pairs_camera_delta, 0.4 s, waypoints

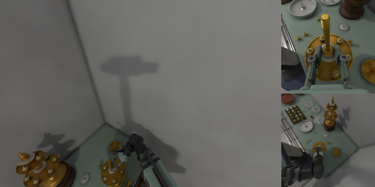R -178 469 604, -66 75 3, -51 -48 71, 30. Base. Camera 909, 0 -83 -56

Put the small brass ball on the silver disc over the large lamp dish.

position x=+0 y=+0 z=+0 grip=+13 | base forward=+0 left=+0 turn_left=+0.0
